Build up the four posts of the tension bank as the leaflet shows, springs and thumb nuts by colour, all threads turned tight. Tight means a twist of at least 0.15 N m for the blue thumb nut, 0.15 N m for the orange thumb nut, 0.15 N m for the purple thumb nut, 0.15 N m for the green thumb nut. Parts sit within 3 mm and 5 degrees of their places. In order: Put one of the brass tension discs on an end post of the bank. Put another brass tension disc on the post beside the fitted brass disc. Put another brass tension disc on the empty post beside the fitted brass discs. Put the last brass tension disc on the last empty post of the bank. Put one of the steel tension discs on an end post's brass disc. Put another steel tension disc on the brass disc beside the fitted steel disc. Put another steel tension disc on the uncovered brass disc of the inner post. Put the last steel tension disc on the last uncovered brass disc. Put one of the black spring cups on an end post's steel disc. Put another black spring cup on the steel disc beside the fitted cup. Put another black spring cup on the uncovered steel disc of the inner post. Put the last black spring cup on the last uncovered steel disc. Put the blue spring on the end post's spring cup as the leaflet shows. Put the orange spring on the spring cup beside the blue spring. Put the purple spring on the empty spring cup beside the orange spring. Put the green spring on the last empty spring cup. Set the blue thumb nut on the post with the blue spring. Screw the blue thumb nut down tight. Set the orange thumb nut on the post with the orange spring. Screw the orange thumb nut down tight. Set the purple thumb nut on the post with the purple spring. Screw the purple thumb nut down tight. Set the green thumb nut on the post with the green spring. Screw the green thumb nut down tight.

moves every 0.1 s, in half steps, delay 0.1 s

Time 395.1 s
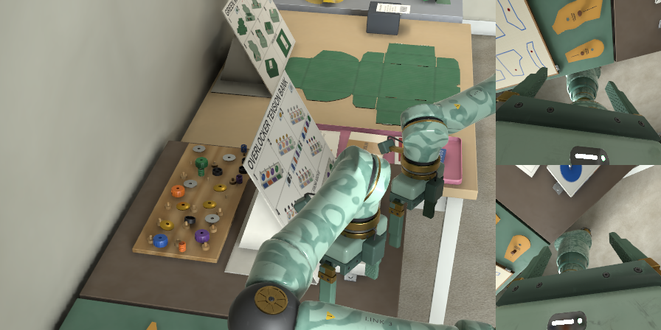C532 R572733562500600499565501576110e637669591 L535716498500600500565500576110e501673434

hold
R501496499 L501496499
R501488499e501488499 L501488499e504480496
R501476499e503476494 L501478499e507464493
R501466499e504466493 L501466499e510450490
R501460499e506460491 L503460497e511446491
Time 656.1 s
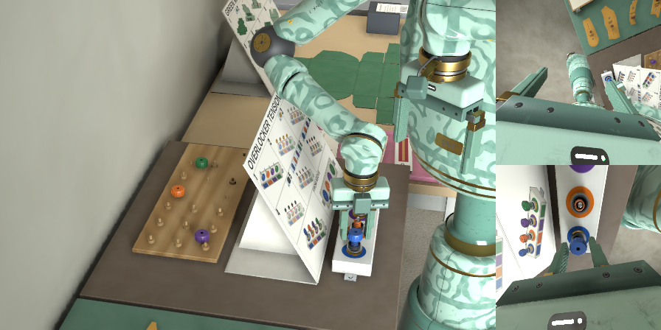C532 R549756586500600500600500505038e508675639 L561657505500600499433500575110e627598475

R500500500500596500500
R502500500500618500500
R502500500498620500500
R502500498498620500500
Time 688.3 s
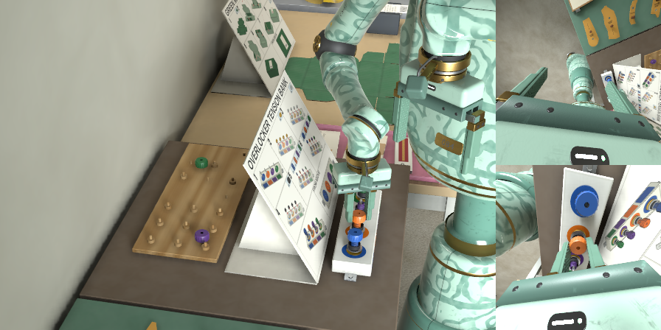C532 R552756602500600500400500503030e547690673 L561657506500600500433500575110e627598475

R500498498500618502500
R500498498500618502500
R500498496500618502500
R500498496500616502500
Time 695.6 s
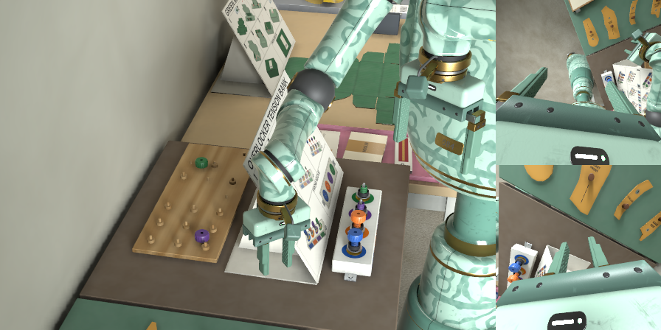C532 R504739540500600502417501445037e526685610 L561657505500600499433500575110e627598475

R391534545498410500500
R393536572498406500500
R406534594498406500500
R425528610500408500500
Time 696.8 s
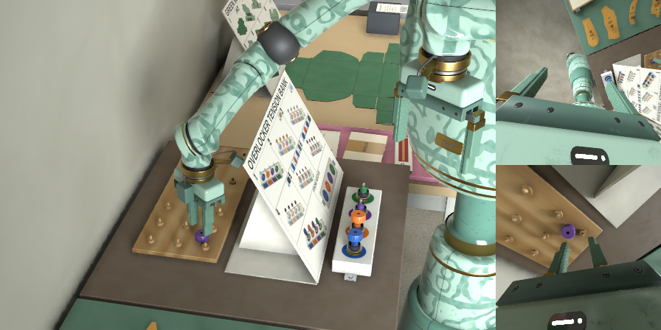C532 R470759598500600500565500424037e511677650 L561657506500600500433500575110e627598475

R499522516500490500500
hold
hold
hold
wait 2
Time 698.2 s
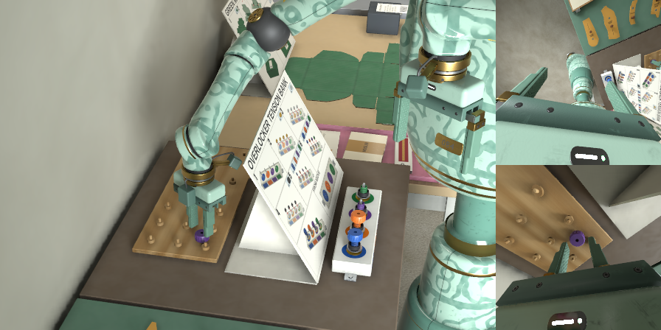C532 R469762601500600500570500429037e506670652 L561657505500600499433500575110e627598475

hold
hold
R502500502500530500500
R502498502500558500500
R502498502500570502500
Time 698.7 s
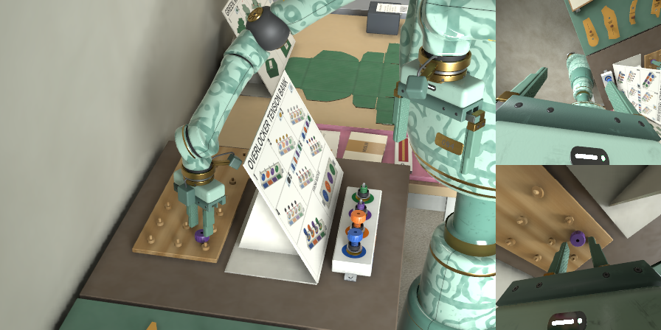C532 R469762602500600500565500424037e505669652 L561657505500600500433500575110e627598475

R502500502500568502500
R502502502500544500500
hold
hold
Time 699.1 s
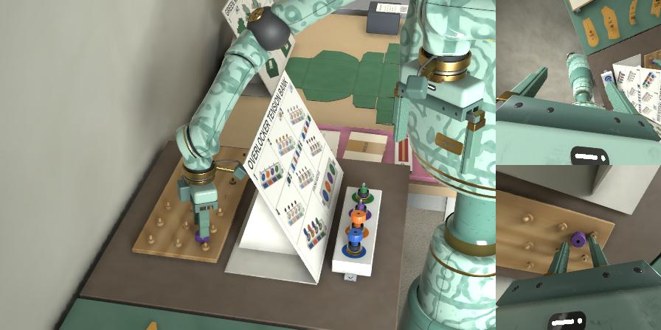C532 R470763602500600500526500403037e506670652 L561657506500600499433500575110e627598475

R500498500500500500500
hold
R500500500
R502512500
R502522502
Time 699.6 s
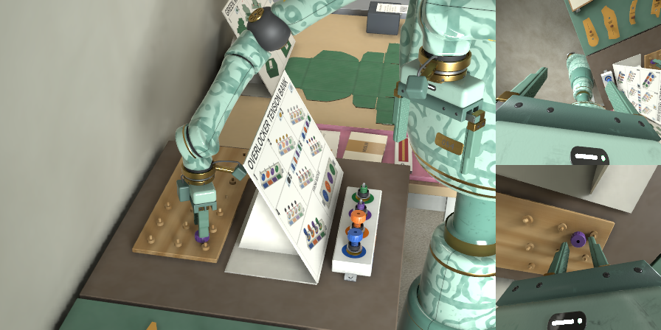C532 R469763602500600500525500403037e506670652 L561657505500600499433500575110e627598475

R502522502
R500514500
R500506500
hold
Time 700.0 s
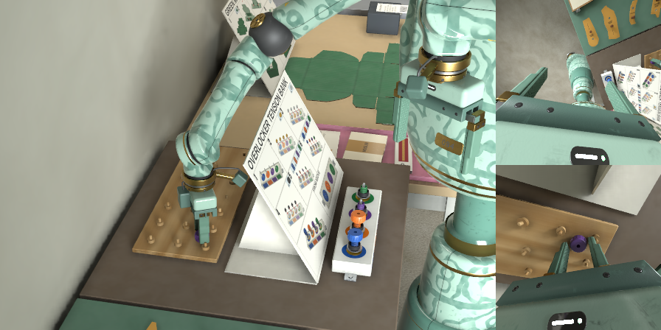C532 R470767602500600500525500403037e507672650 L561657505500600500433500575110e627598475

hold
R500498500500500500484
hold
hold
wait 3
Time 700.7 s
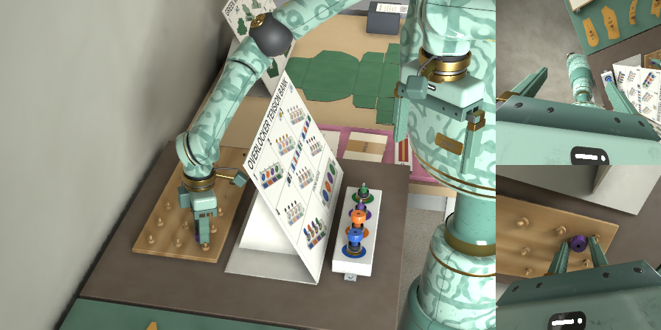C532 R469767602500600500525500403030e507672650 L561657505500600500433500575110e627598475

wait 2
R502496500
R502480500
R500458496
R499438478500496500500
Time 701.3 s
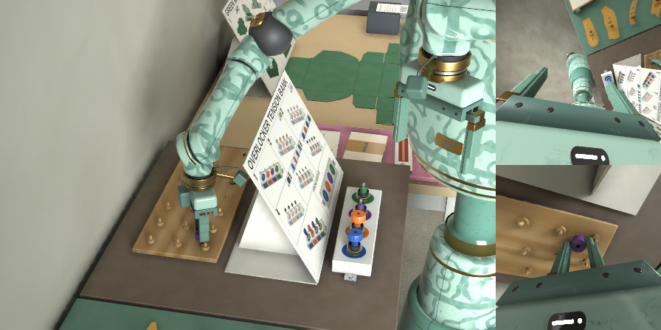C532 R470764602500600500525500403030e506670652 L561657505500600500433500575110e627598475

R503432454500492500500
R505438420500490500500
R509450392500488500500
R514462377500486500500
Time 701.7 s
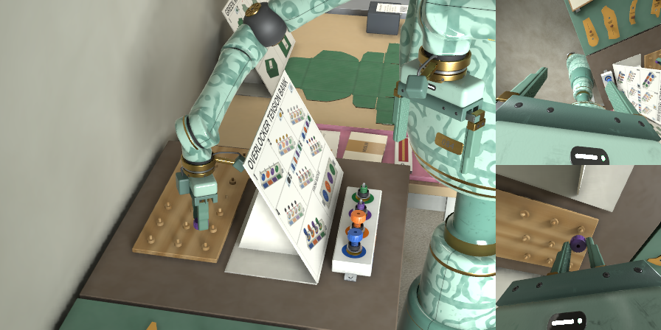C532 R470752593499600500530500404030e504667650 L561657506500600499433500575110e627598475

R520470375500484500500e494500397
R532474378500482500500
R543476382500482500500
R565476394500482500500
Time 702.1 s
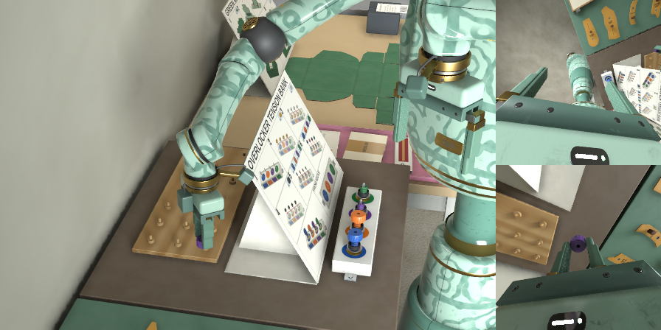C532 R474746567500600500540500408030e503667630 L561657505500600499433500575110e627598475

R584474409500480502500
R602472436498478502500
R614472465498478500500
R620472505500478498500
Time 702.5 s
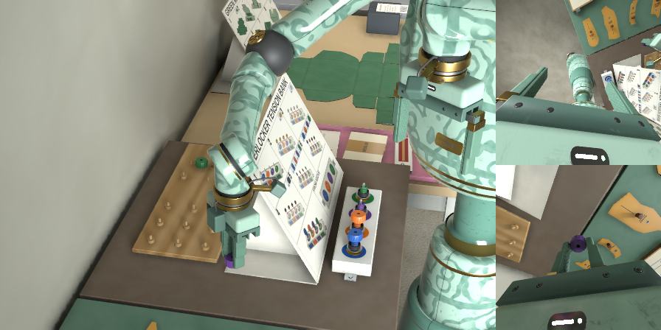C532 R491741548499600500553500415030e506668617 L561657505500600500433500575110e627598475

R618474537502478498500
R608482567500478498500
R599492586500478496500
R588502600502478496500
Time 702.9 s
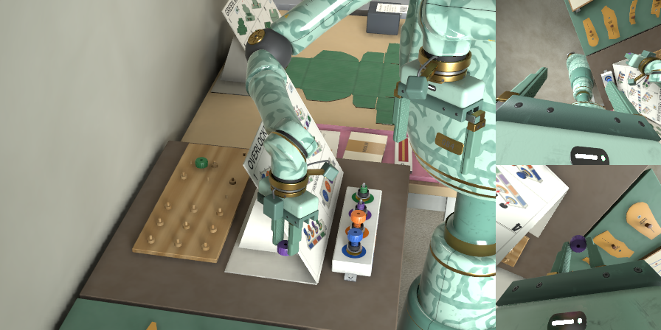C532 R517735555499600499568500426030e505670628 L561657505500600500433500575110e627598475

R582508605502480498500
R575514611502480498500
R571516615502480498500
R567520614502482498500
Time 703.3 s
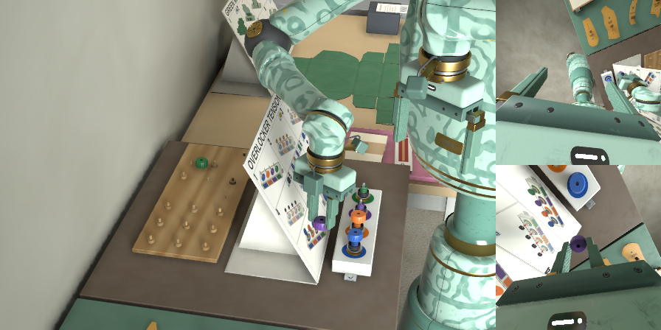C532 R533737577500600499578500437030e506671645 L561657505500600500433500575110e627598475

R565524614500482500500
R563528612500484500500
R559530610500486498500
R554532603502488498500
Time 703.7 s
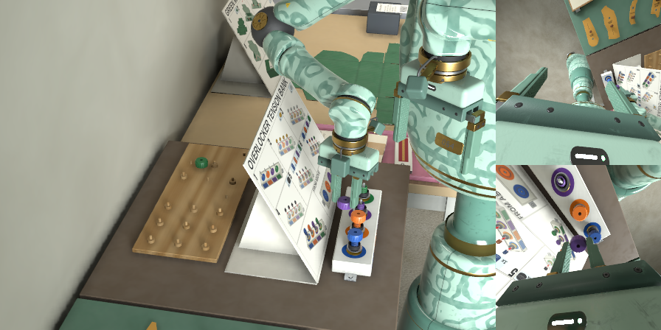C532 R545742597499600499584500446030e509671658 L561657505500600500433500575110e627598475

R547534591502488500500
R534534564500492500500
R520530537500496500500
R507518516
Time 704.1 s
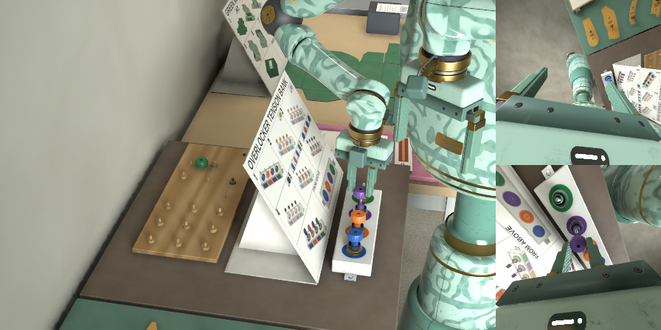C532 R555749616500600500588500453030e514670670 L561657506500600500433500575110e627598475

R502506504
hold
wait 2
R500502500
hold
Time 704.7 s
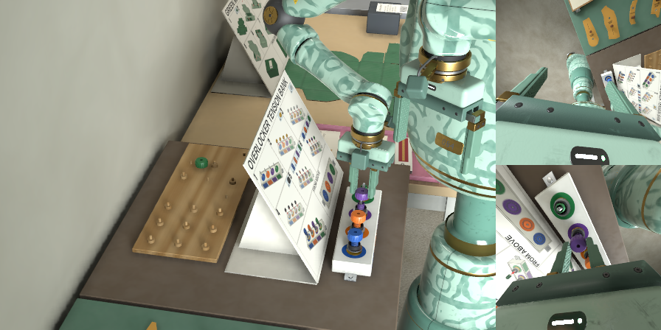C532 R556751618500600500589500454030e515670671 L561657506500600499433500575110e627598475

R500504500
R500506500
R500508500
R500508500
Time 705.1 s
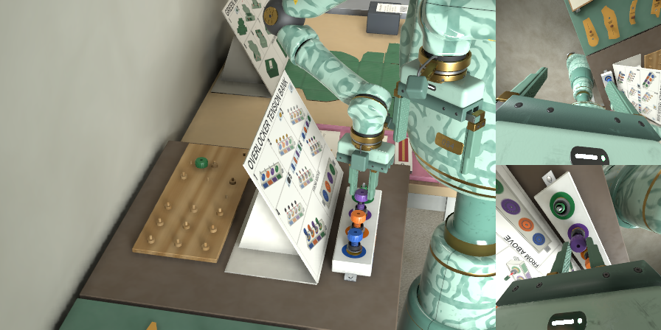C532 R556752618500600500589500454030e515671671 L561657506500600499433500575110e627598475

R500508500
R500510500
R500508500
R500500500
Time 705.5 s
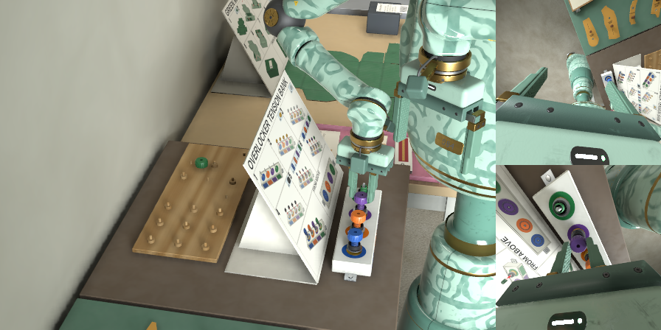C532 R555754618500600500589500454030e515671670 L561657506500600499433500575110e627598475

hold
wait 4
R502500500500546500500
R502500500498592500500
R502500500498612500500
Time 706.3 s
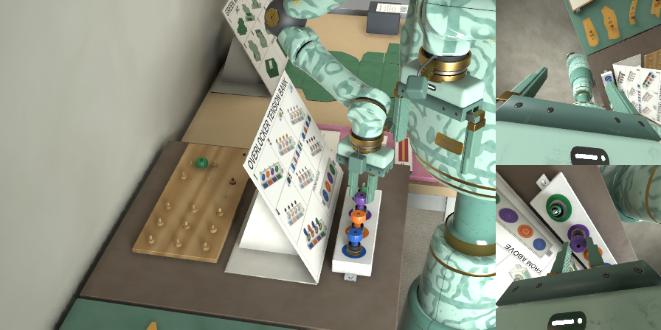C532 R555754618500600500577500436030e515671671 L561657505500600500433500575110e627598475

R502500498500614500500
R502500498500614500500
R502500498500614500500
R502500498500614500500
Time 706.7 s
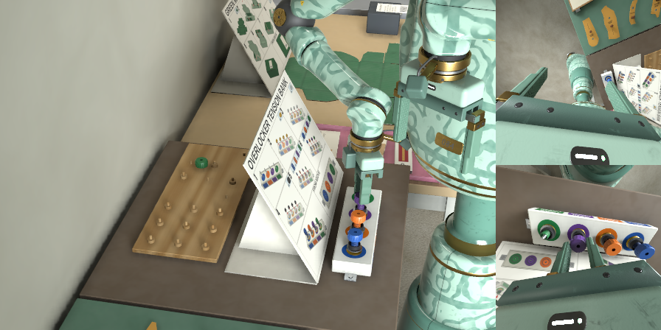C532 R555754618500600500506500400030e520673675 L561657506500600499433500575110e627598475

R502500498498614500500
R502500498498614500500
R502500496500614500500
R502500496500614500500
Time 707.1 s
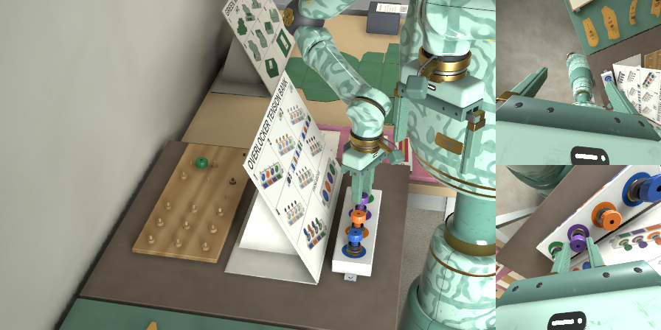C532 R555754618500600500431500428030e526675679 L561657506500600500433500575110e627598475

R502500496498614500500
R502500496498614500500
R502500496498614500500e533510514
R502500496498614500500
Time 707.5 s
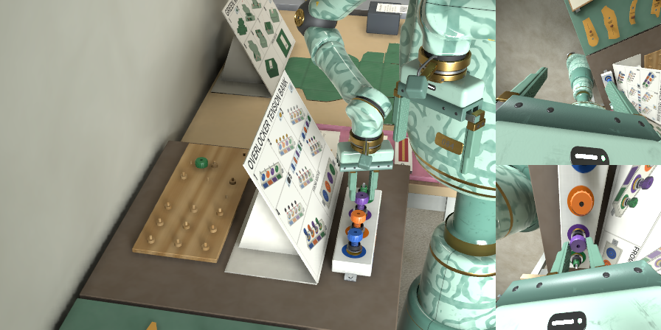C532 R555754618500600501400500502030e533677683 L561657506500600500433500575110e627598475

R500500496500616500500
R500500496500614500500
R500500496500614502500
R500500496500614502500
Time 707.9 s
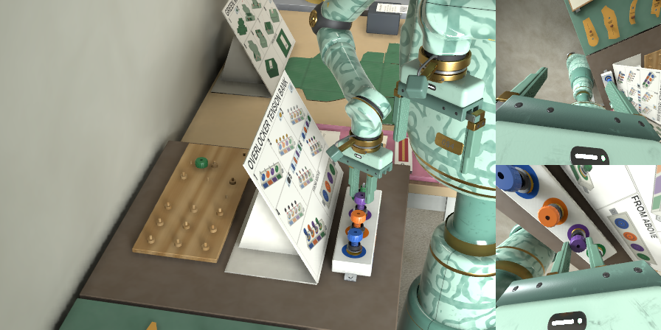C532 R555754618501600501433500575030e541679686 L561657506500600499433500575110e627598475

R500500496498614502500
R500498496498614502500e572512506
R500498496498608500500
R500498496498570500500
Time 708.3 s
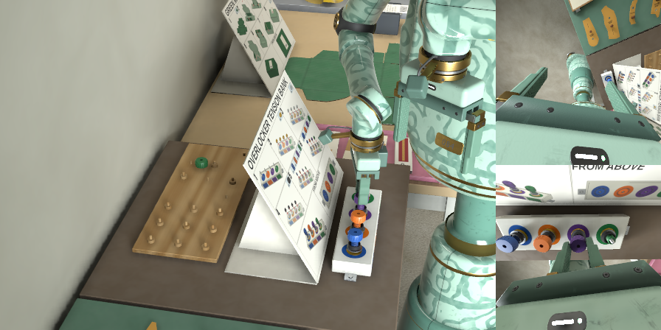C532 R555754618500600500518500598030e559682688 L561657506500600500433500575110e627598475

hold
hold
R500498496500500500500
hold
